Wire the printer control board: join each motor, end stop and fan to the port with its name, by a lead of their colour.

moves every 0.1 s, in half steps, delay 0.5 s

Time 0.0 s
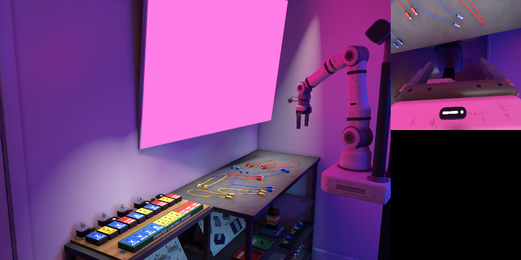C510 R657586772500600500561500579110e696483699

hold
B500500502
B500500508
B500500517
B500500529
R499500498 B500500541
B500500552
B500500562
B500501571
R499500498 B501501580
B501501589
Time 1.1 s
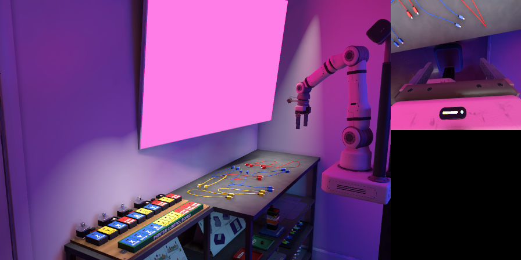C510 R655586770500600500559500581110e696483698

B501502597
B500502603
B501503607
R499500498500498500500 B500503612
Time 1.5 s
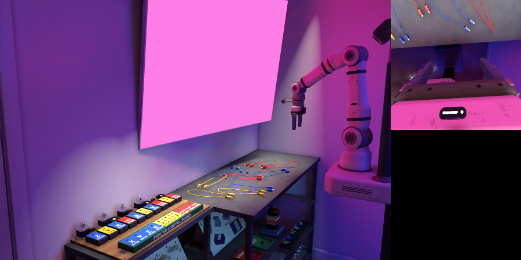C510 R645586763500600500549500587110e694483696

R500500500 B500504617
B501505618
B501505618
R499500498 B499504620
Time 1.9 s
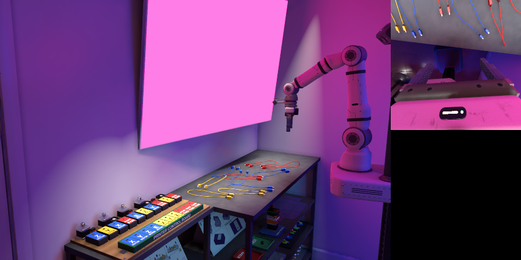C510 R629586746500600500529500596110e691483692

B500506619
B502510610
B499506604
B499507602
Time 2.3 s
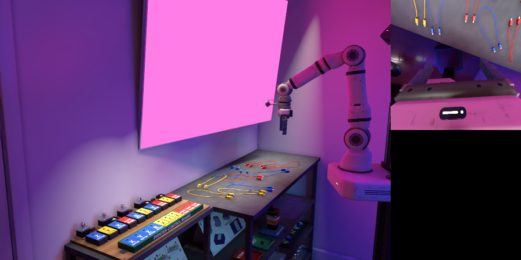C510 R616586727500600500507500600110e688483687

B503512591
B502510583
R500500503 B499506574
B500510567
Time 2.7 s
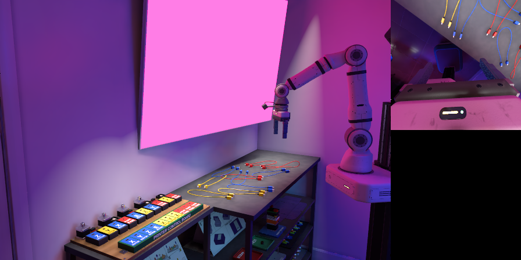C510 R607586700500600501481499598110e687483681

B500512558
B499509551
R500500513 B498510544
R501500504500502500500 B498512533
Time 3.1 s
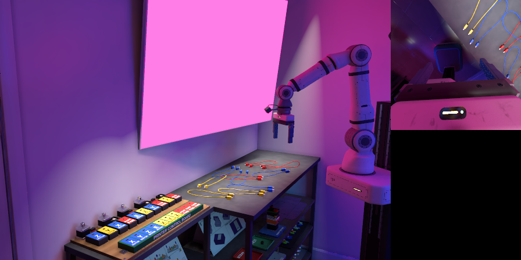C510 R604586675500600501459499591110e687483676

R499502493 B498511526
B498511519
B503512518
R499500498 B512512527
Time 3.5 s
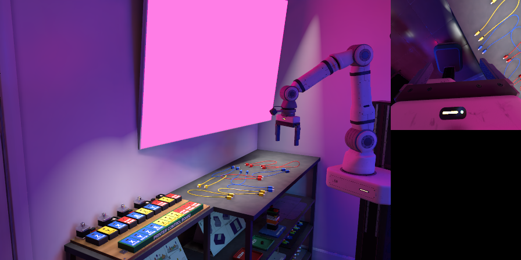C510 R606586661500600500446500584110e688483672

B524512536
B533511543
B540510552
R500500497 B544510561
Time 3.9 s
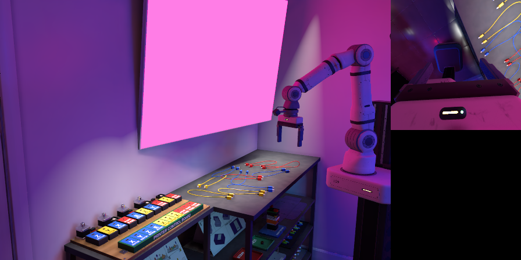C510 R607586656500600501443499582110e688483671

B545510568
B543511570
B538511566
B532512553
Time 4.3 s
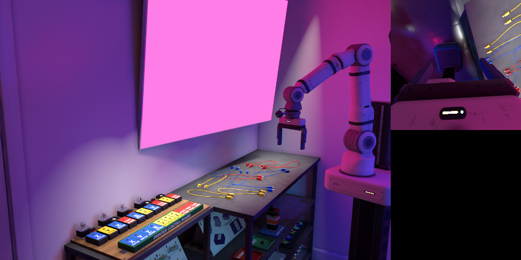C510 R604586637500600501433499574110e682483661

B523514534
B511515516
R499498508
hold
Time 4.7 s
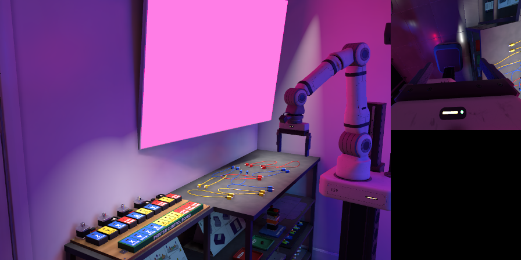C510 R598586604500600501421499561110e671483643

hold
R500502497
hold
hold
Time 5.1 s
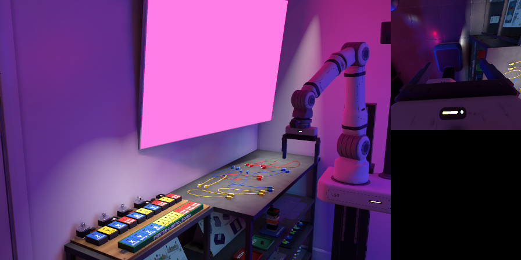C510 R598586583500600501413499550110e665483632

hold
hold
R496500527503502500500 B500500500
R491500556507506502500
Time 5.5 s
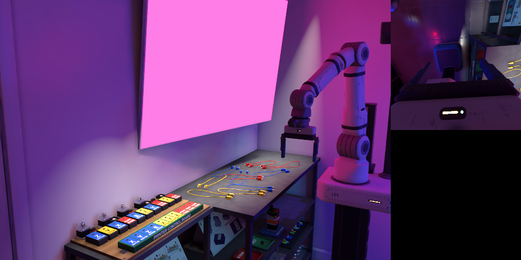C510 R598586586500600501414499551110e666483633

R488498584508510504500
R485498599511514504460
R485500609514514504460
R485500609515516503460
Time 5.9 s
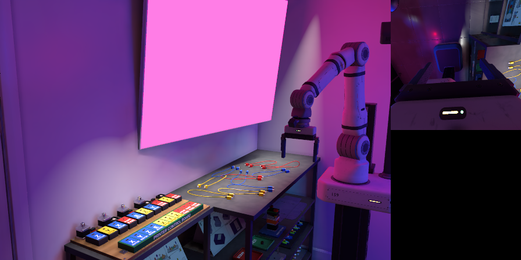C510 R598586586500600501414499551110e666483633

R485500609514516502460
R483500611514518502460
R483500611516518500460
R483498611514518499460
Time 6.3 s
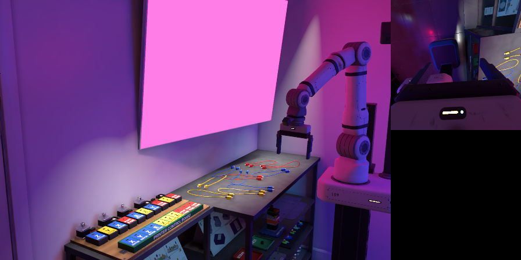C510 R596586602498600506418495557110e670483637

R483498611514518499460
R483498611516518498468
R485500609515518496500
R484500608515518496500
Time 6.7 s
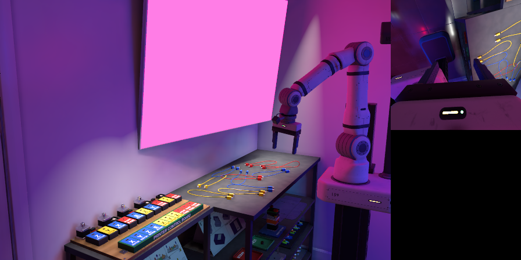C510 R593586626498599516425488565077e672483639

R482498609515516496500
R485498609515516496500
R485500609515514496500
R483500611513512494500
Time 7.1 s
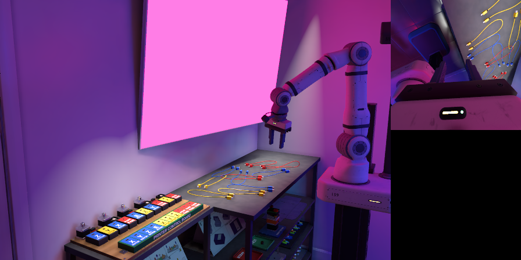C510 R589586652503596527435482574037e668483640

R482498609513512494500
R482498609512512496500
R485500609513510497500
R485500609515508496500
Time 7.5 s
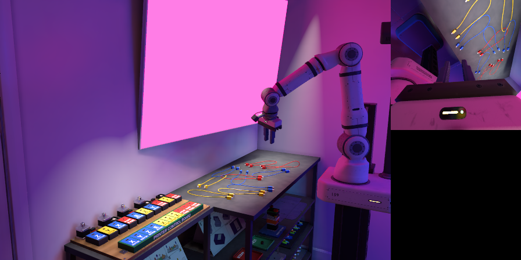C510 R587586672509594534443477579027e661484641

R482498609513508494500
R482498609513508494500
R483500611515506496500
R485500609515504496500
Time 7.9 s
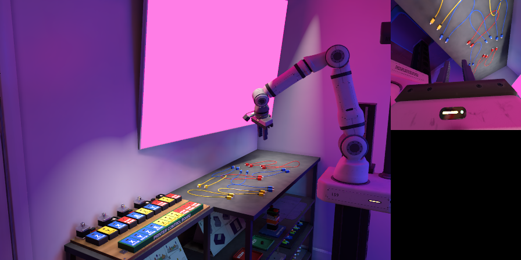C510 R583586696516590540449472582027e651486647

R484498608515504496500
R483498603513504497500
R486498585510504497500
R490498562509502498500
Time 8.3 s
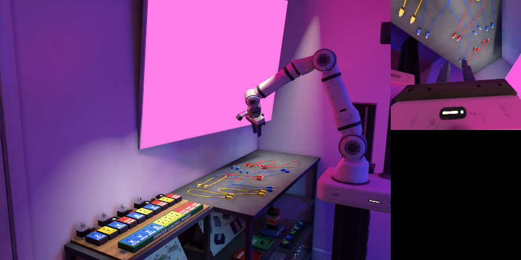C510 R580586719522585547453467582027e641490656

R494498531
R497500510
R498500501502500499500
R500500500
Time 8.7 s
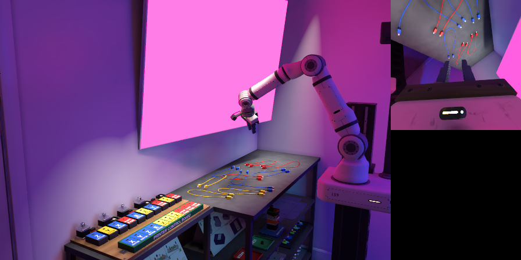C510 R577586742526580554455461580027e632496666

hold
hold
B494500500
B483500500
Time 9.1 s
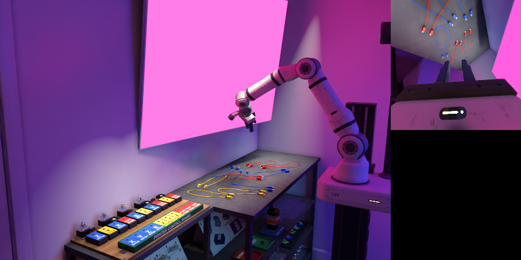C510 R576585750527578556456458579027e630499670

B473500501
B465500502
B460500502
B459500502
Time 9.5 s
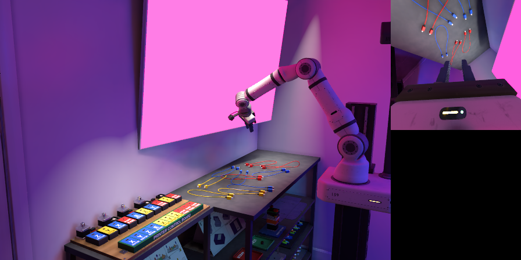C510 R576585750528577557455458579027e629499670

B461500502
B467500503
B476500503
B487500503
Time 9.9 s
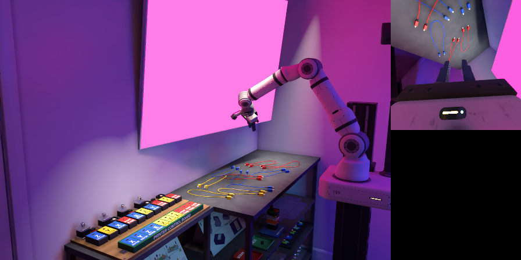C510 R582585759528577557456458579027e635499679

hold
hold
hold
hold
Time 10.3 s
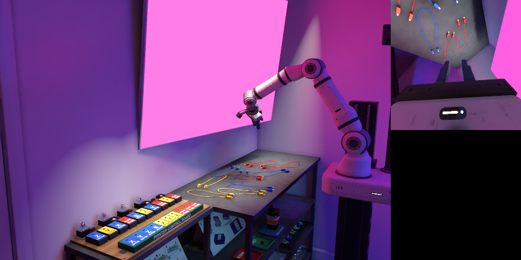C510 R590586774528578557456458579027e643499693

R500522500495496494500 B500500500
R500548500492494486500
R498576501488490479500
R497590500484486474500
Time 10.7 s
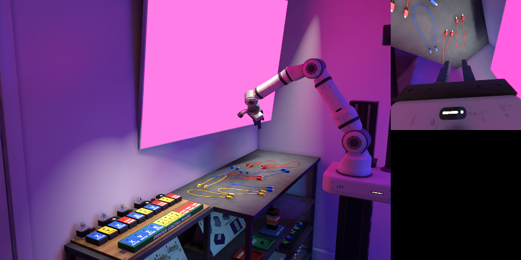C510 R592585776528577557456458579027e645499696

R496596498486486470500
R494594502491486469500
R490592503497484467500
R485586504501484469500
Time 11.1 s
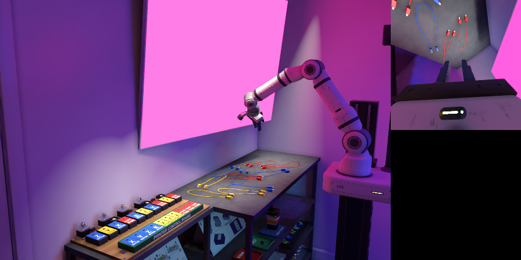C510 R592590776530578555452463579027e642501698

R484576505508484471500
R482566509513484472500
R479558509519484472500
R478550507521484475500
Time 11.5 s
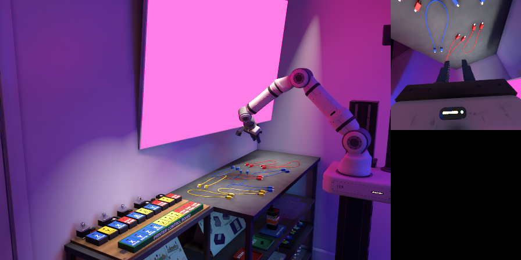C510 R591610776542575551438482577027e630512704

R476542509525484480500
R476536512526484482500
R467540516528482483500
R459544520526484484500
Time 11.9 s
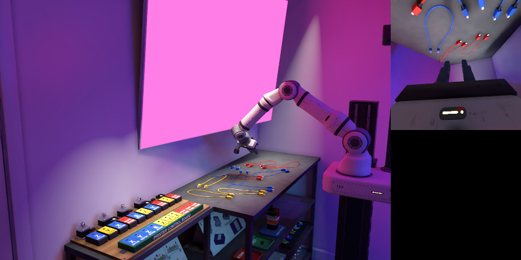C510 R588627778551562559427495568027e617528707

R454544526520490489500
R448538531509498495500
R449526533497506502500
R455516533485510507500
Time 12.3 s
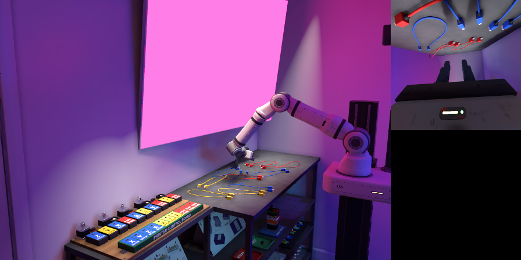C510 R583637780552542575419497558027e608543707

R459510532476512512500
R461506531471510515500
R460506530471506518500
R463506527471504518500
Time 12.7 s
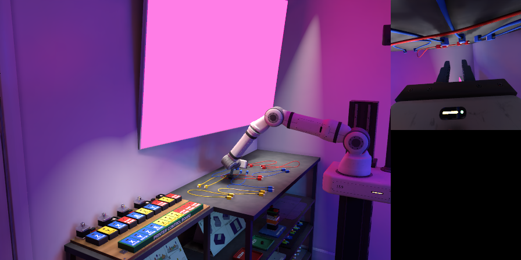C510 R573646785549526583415496552027e601563708

R473512521478502515500
R483516514487500510500
R491512505494498505500
hold
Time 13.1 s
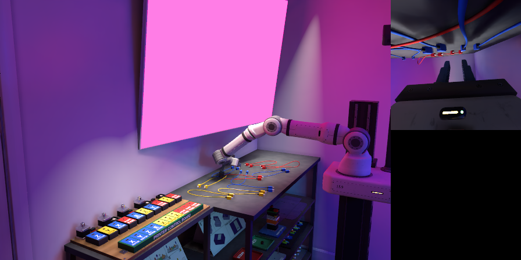C510 R564649792554542573420499560027e602574712

hold
hold
R520504509500506500500
R538510518502512499500
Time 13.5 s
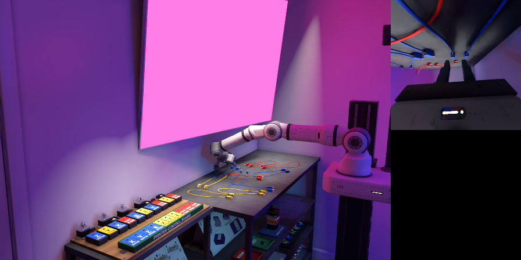C510 R558651797550559564421500562027e603582715

R540518524502512499500
R529524523502508499500
R519522521
R512518516
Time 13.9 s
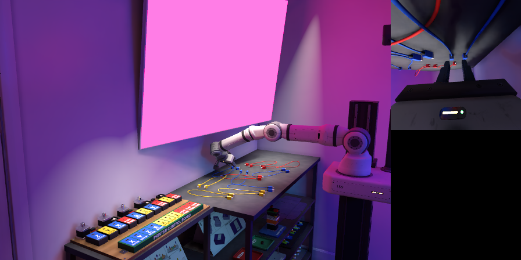C510 R558652797549560564421500561027e603581716

R506510508
hold
hold
hold
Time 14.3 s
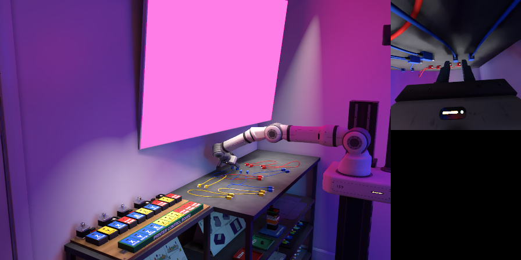C510 R565655802554559560426500567027e605585719

R499500498500500500473
hold
hold
hold
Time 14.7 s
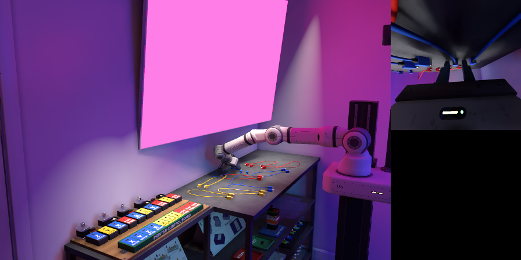C510 R567658804554559560426500567027e606587720

hold
hold
hold
hold
R497476502503500498500
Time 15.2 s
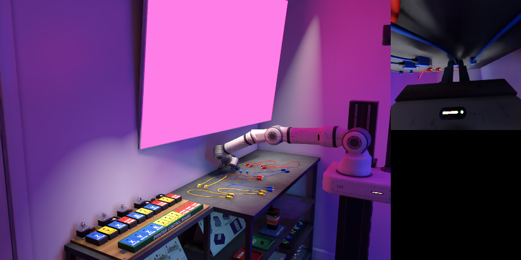C510 R567658804554559560426500567012e606587720

R498452504506498498500
R509450495505498496500
R526466484502500493500
R540484476499500493500
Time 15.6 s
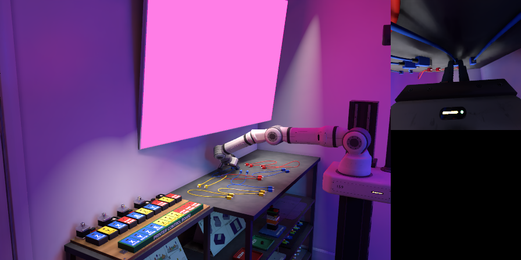C510 R567658804554559560426500567011e606587720

R547492473498500494500
R556496468498500497500
R559498465
R563496460498500501500
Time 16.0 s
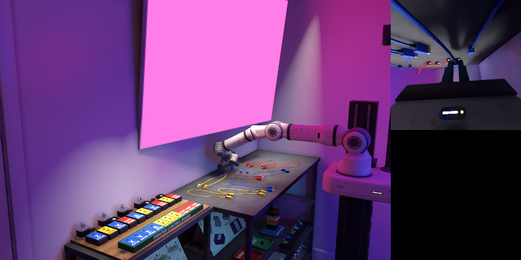C510 R567651804555556562425499566011e606580720

R568494456498502504500
R571478454502510509500
R569460452506518513500
R556440458511524517500
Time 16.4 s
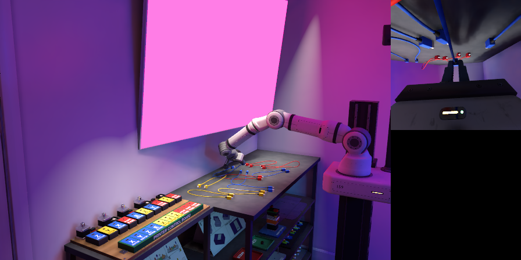C510 R577648798557554562425503566011e607563719

R537428466517528518500
R517422476517530518500
R505420483517530518500
R500418487517530518500
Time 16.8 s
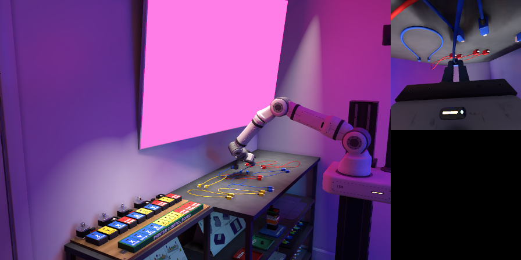C510 R591646789556556561426500567011e612546716

R496418488515530516500
R494418489515530516500
R495420491517530518500
R496418488517530518500
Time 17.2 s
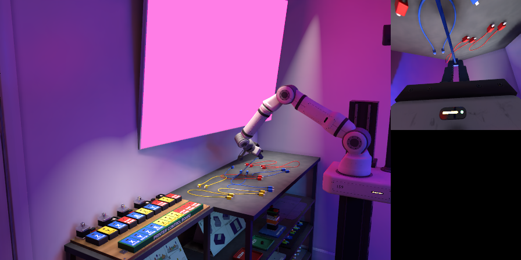C510 R600632781559557556441483579011e618531712

R493414488515530519500
R488408484513530520500
R485404484513528520500
R482400481513526520500
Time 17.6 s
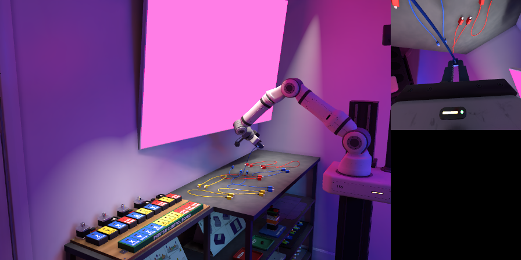C510 R599614779564559550463467587011e623522709

R478398479513522520500
R471398477513518520500
R468398477511516520500
R464400475511510520500
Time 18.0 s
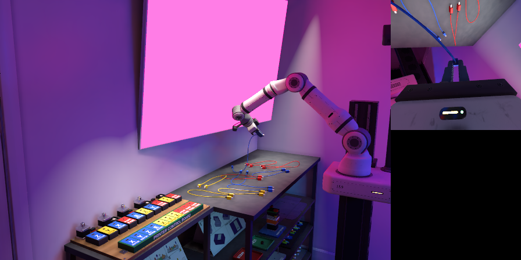C510 R597596776565563542489453588011e628515705

R460402473511506517500
R459404471511502517500
R458410472510500515500
R464426477507500512500
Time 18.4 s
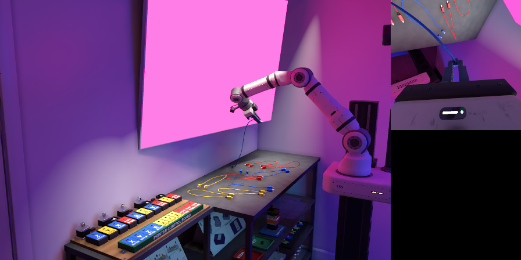C510 R592574771562569538511445582011e632509701

R472448484506498511500
R485474491
hold
hold
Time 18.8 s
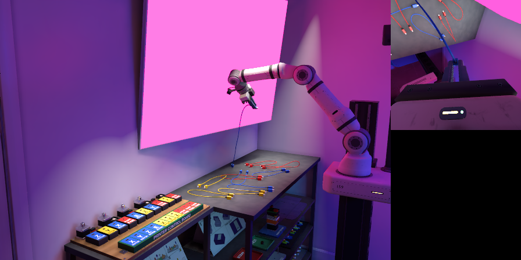C510 R582550765552574541524440576011e633506695

hold
hold
R500500500
hold
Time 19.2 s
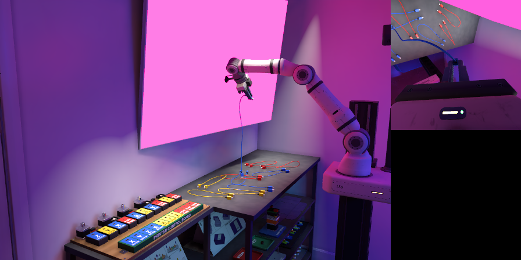C510 R578541762548576544527439575011e632506694

B501500500
B505500499
B510500498
B514500497
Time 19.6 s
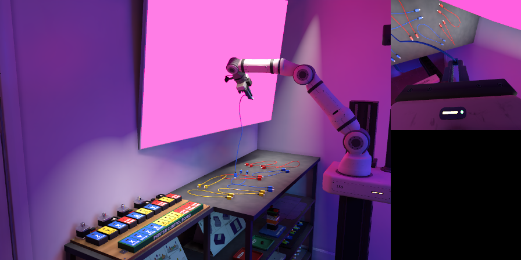C510 R578540762548576544527439575011e632506694

B519500495
B525500493
B530500491
B534500489
